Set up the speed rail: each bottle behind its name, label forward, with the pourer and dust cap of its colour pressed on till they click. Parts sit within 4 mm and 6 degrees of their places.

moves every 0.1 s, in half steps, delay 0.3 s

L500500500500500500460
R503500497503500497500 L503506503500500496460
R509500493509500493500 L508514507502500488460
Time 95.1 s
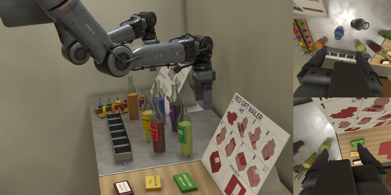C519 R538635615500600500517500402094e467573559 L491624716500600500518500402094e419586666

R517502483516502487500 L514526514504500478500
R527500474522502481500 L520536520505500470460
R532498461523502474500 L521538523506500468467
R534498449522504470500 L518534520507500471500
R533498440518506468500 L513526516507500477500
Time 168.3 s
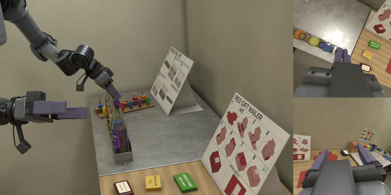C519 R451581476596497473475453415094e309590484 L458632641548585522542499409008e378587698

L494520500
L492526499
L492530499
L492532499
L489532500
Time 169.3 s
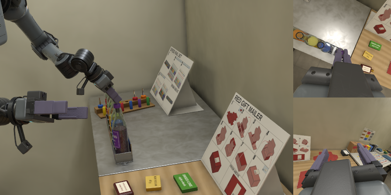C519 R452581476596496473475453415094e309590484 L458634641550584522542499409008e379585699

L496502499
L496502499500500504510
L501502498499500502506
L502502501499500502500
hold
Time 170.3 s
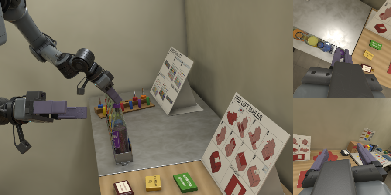C519 R451581476596497473475453415094e309590484 L458634641549585522542499409014e377587698

L503448510
L503450516500498500500
L507466537500496500500
L513484561500492500500
L514502582499490502500
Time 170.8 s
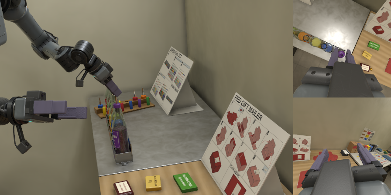C519 R451581476596497473475453415094e309590484 L458625642548585523542500409026e380585700

L514510597502490501500
L514516604502488501500
L515516608501488498500
L511518607501488498500
L506520607502486501500
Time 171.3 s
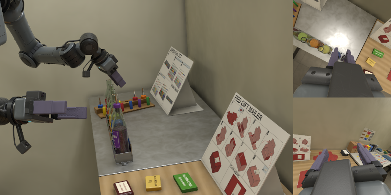C519 R451581476596497473475453415094e309590484 L461623663546585526549500413026e367591694

L506518609503486499500
L504518608503486499500
L499520604502486501500
L498518606502486501500
L494518605501486498500
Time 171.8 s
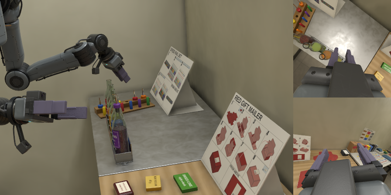C519 R451581476596497473475453415094e309590484 L463628692542585531560500420026e358606662

L489520603501486498500
L485520601500484500500
L482520604502484501500
L476520602502484501500
L471520598500484500500
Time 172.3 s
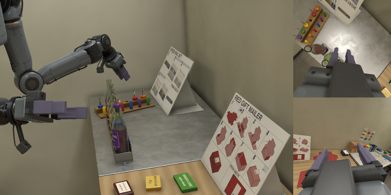C519 R451581476596497473475453415094e309590484 L460634721537585536570500428026e372608647

L465520598501482498500
L459522596501482498500
L451524590500482500500
L446526586502482501500
L440532580502482501500e515488534
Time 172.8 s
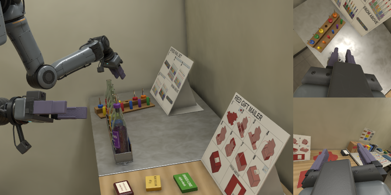C519 R451581476596497473475453415094e309590484 L452640749531585542580500441026e384606652

L434536573500482500500
L431540568500484500500
L426544564500484500500
L431550553500484500500
L439556541500486500500
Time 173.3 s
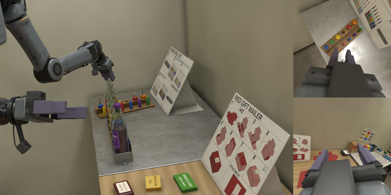C519 R451581476596497473475453415094e309590484 L435649771523586546589500455026e389603662

L458564527499492502500
L473564515499496502500
L486548508502496501500
L495530502
L500514500500500500500
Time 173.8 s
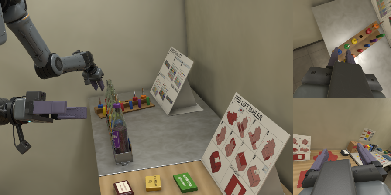C519 R451581476596497473475453415094e309590484 L420665783517586548594500465026e388601671

hold
hold
hold
hold
hold
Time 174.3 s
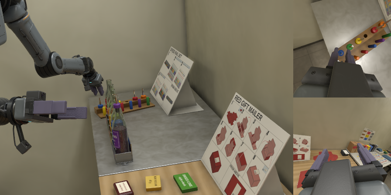C519 R451581476596497473475453415094e309590484 L419671784517586549594501466026e387600673

L500518500501500498500
L502538501503500497500
L502548501
L500548500
L499536502
L498524499
L500510500
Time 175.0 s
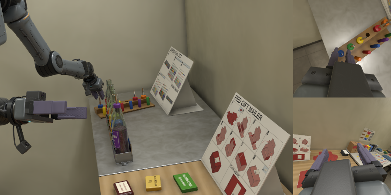C519 R451581476596497473475453415094e309590484 L419678784518585550594500466026e387599675

hold
hold
L501500498500500500474
L501502498
hold
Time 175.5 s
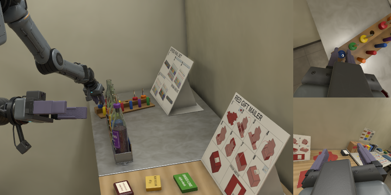C519 R451581476596497473475453415094e309590484 L419683784518585550594500466026e387598678

hold
hold
hold
hold
hold
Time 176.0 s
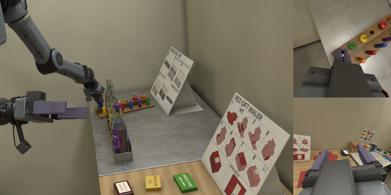C519 R451581476596497473475453415094e309590484 L419684784518585550594500466009e387598678

L500478500
L501452498
L502426494
L502408488500502500500e506516455
L508404473500504500500
L515410454500506500500
L518420436500508500500
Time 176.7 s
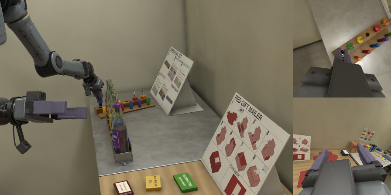C519 R451581476596497473475453415094e309590484 L419674783518585550594500466008e387600673

L521426427500508500500
L523430421500510500500
L523432421500510500500
L523434421500510500500
L523434421500510500500
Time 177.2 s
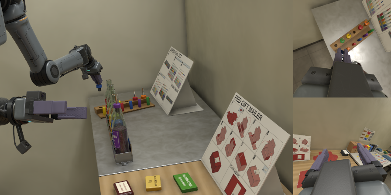C519 R451581476596497473475453415094e309590484 L423650770521585549592500461008e385605657

L525438417499510502500
L527446412499512502500
L529464406498512499500
L531482401498512499500
L531492396500514500500
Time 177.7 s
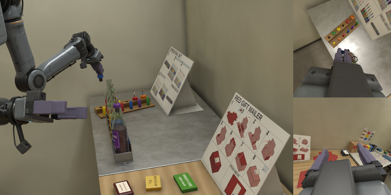C519 R451581476596497473475453415094e309590484 L430631747525584547588500452008e371608648

L531496396500514500500
L531496396498514499500
L533496397498514499500
L533496395500514500500
L532498394500514500500
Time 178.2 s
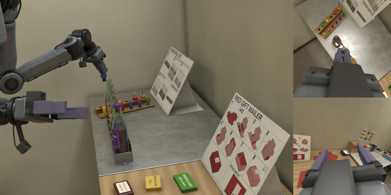C519 R451581476596497473475453415094e309590484 L438625720531584544582500442008e348606655

L530498394497514501500
L530498392497514501500
L532498394500514500500
L530498398500512500500
L526500409497512501500
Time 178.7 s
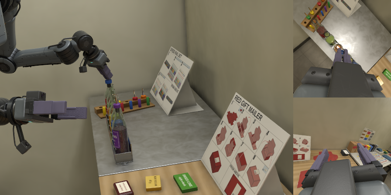C519 R451581476596497473475453415094e309590484 L446624691536585539574500432008e344592689

L522506425497510501500
L513514449500506500500
L508514473500504500500
L504510491
hold
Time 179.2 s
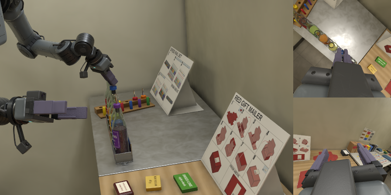C519 R451581476596497473475453415094e309590484 L453624665540585535566500425008e365583703

hold
hold
hold
hold
hold
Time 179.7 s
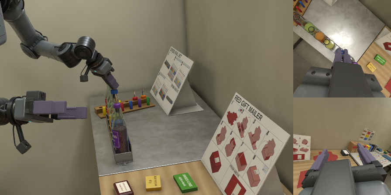C519 R451581476596497473475453415094e309590484 L454626662540585534564500424008e367584702

hold
L501508498
L500518496503500499500
L499532497
L500538500500500500500
L497532497
L498520499
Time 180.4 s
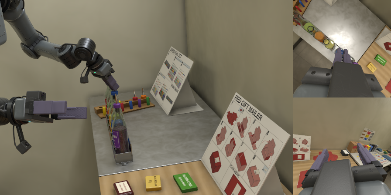C519 R451581476596497473475453415094e309590484 L454628661541585535565500424008e368583703

L497512501
L494518500
L494522500
L494528500
L492530499
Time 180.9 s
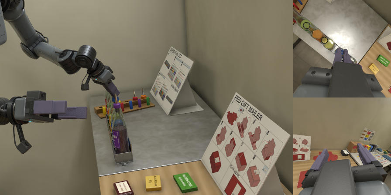C519 R451581476596497473475453415094e309590484 L454634661541584534565500424008e367584702

L492534499
L490536498
hold
hold
hold
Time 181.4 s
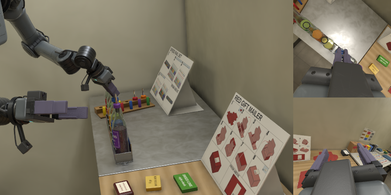C519 R452581476596497473475453415094e309590484 L454634661542584535565499424008e368583703

hold
L497502497
L500504500500500504510
L502504501499500502506
hold
L500504500
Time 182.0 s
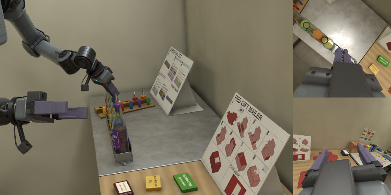C519 R451582476596497473475453415094e309590484 L454634661541584535564500424008e368583703

hold
hold
L498498499500500500511
L498480499
L499458502501500503500
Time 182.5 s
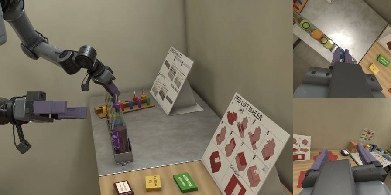C519 R451581476596497473475453415094e309590484 L454634661541584535564500424015e367584702

L498446510502498501500
L493448519500496500500
L480468542500490500500
L471490564500484500500
L464508585500482500500
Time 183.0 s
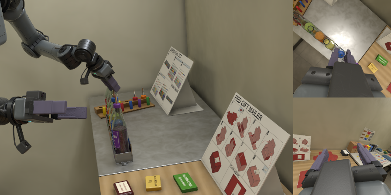C519 R451581476596497473475453415094e309590484 L454627662540584535565501424026e369583704

L459522596500478500500
L456530599500476500500
L458530600502478501500
L457530601502478501500
L457530601500476500500
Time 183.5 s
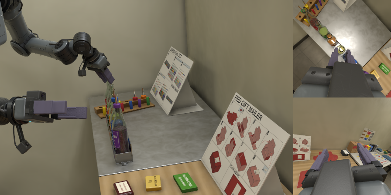C519 R451581476596497473475453415094e309590484 L446625680535585540575500434026e354581704

L455532601500476500500
L457530601502476501500
L457530601502476501500
L457530601503478499500
L456532599503478499500
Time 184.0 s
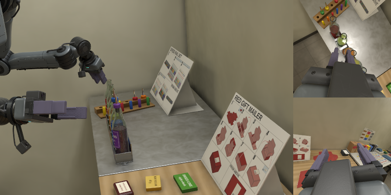C519 R451581476596497473475453415094e309590484 L434633708525585546588501452026e336596677

L457532597500478500500
L458530600500476500500
L459532598500476500500
L459530596500478500500
L461530597500478500500
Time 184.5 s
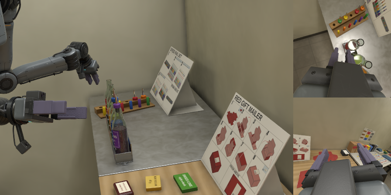C519 R451581476596497473475453415094e309590484 L421641736514585550596501472026e347606653

L461528598501478498500
L461528598501478498500
L461530597500478500500
L461530597502478501500
L466536590502478501500
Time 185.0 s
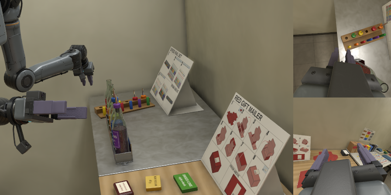C519 R451581476596497473475453415094e309590484 L408649763502586552600501494026e361607658

L471546577501482498500
L482556553501488498500
L492562531500492500500
L499550515
L502532507
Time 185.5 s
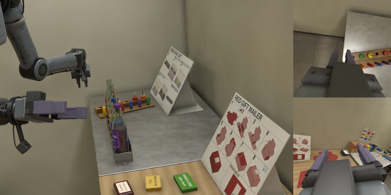C519 R451581476596497473475453415094e309590484 L397660788492585551599501514026e372602676

L501516503501500498500
hold
hold
hold
B506502500
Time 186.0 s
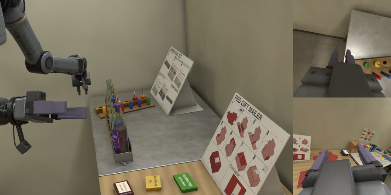C519 R451581476596497473475453415094e309590484 L395671792490585551598501518026e376598682

B517506500
B529510500
B539513499
B548516499
B554518499
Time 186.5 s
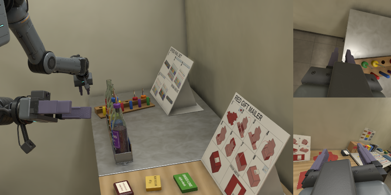C519 R456582477596497473475453415094e312590485 L400671793490586551598501517026e379598683

B558519499
B560520499
B559520500
B555518500
B548516499
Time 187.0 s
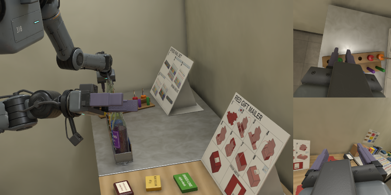C519 R485581482596497473475453415094e340590490 L431671799491585551599501517026e407598688

B540513499
B531510500
B520507500
B509503500
hold
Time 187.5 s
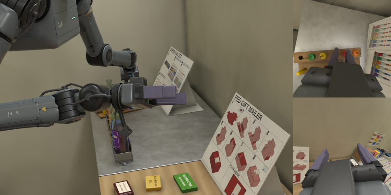C519 R514581487596496473474453415094e369590496 L460671804491585551599501517026e437598693

hold
hold
hold
hold
hold
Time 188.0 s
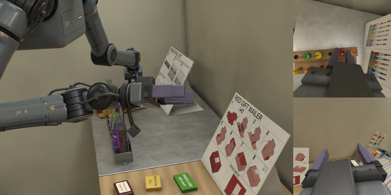C519 R517581488596497473474453415094e375590497 L463671804490586551599501517026e443598694

L502502501503500499500
L504502501
hold
hold
hold
L500500500500498500500
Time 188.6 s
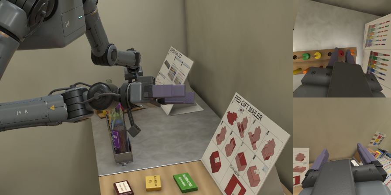C519 R517581488596497473474453415094e375590497 L463671804491585552599500517026e443598694

hold
hold
hold
hold
hold
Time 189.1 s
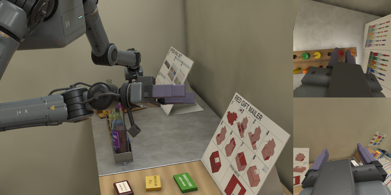C519 R517581488596497473474453415094e375590497 L464671804490585552598500518026e443598694

L499500497
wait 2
L499500502
hold
L500504500
L502518501
L502536501
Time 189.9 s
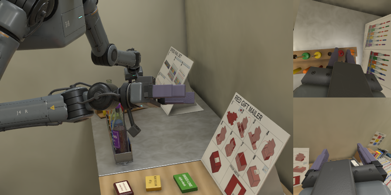C519 R517581488596497473474453415094e375590497 L463671804490585552598500518026e443598694

L502546501503500499500
L499546502
L500536500
L500520500
L501510498
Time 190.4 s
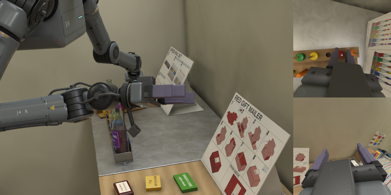C519 R517581488596497473474453415094e375590497 L464679804491584553598500518026e445597696

hold
hold
L499500502500500500474
hold
hold
hold
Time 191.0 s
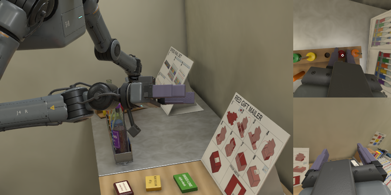C519 R517581488596497473474453415094e375590497 L464684804491584553598500518026e446595699

hold
hold
hold
hold
hold
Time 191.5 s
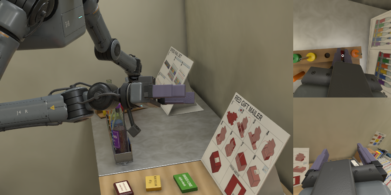C519 R517581488596497473474453415094e375590497 L463684805491584553598500518009e446594700

hold
L500478500
L501452498499500502500
L496426494
L494408487
L488410470500496500500
L480420452500494500500
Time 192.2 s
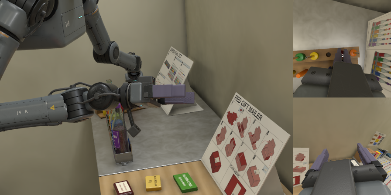C519 R517581488596497473474453415094e375590497 L464676804490585553598500518008e445597696

L474432434500492500500
L467440423500490500500
L463444417499488502500
L464446416499488502500
L464446416500490500500
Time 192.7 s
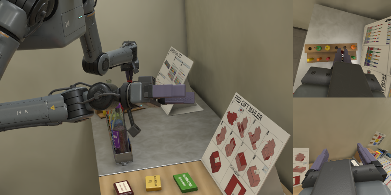C519 R517581488596497473474453415094e375590497 L458654792488584552598500522008e435604682

L464446416498490499500
L464446416497488501500
L465446418499488502500
L464448416500490500500e363386579
L464452414498490499500e391392551
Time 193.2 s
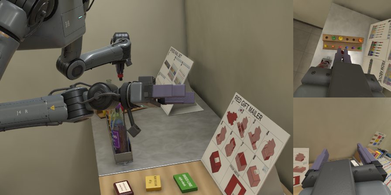C519 R517581487596497473474453415094e375590497 L449638768484584551595499532008e409603675

L466464421497490501500e422406537
L471478436497492501500e448422530
L482494457500494500500e472452517
L488506474500496500500e487478506
L493506489e497492503
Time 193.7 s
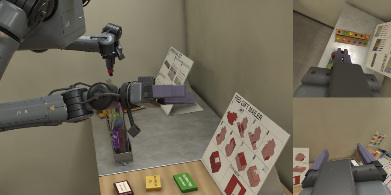C519 R517581488596497473474453415094e375590497 L440626746479585549592500540008e376575693

Le499498502
hold
hold
hold
L502506501
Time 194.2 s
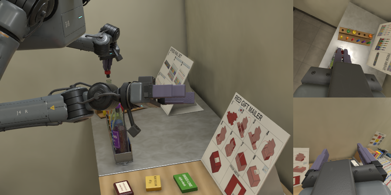C519 R517581488596497473474453415094e375590497 L438626741478585548591500542008e372568695

L502514501
L502524501502500501500
L500536500
L501538498
L501526496
L501516498
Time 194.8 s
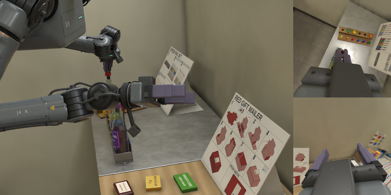C519 R517581488596497473474453415094e375590497 L438629741477584549591500542008e372570694

L499516497
L498522493
L498524493
L499526491
L497528490
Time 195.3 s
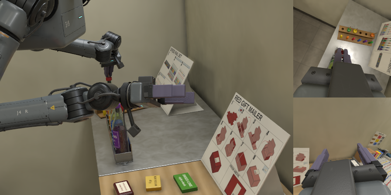C519 R517581488596497473474453415094e375590497 L438634741477584549591500542008e374573692

L497530490
hold
hold
hold
hold
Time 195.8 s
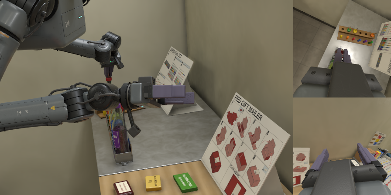C519 R517582488596497473474453415094e375590497 L438634741477584550591499542008e374573693

hold
L499500497
L498496499497500501510
L499496504498498499506
hold
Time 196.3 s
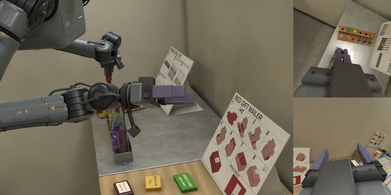C519 R517582488596497473474454415094e375590497 L438634741477584550591499542008e374573693

hold
hold
hold
L500498500500500500512
L500480500
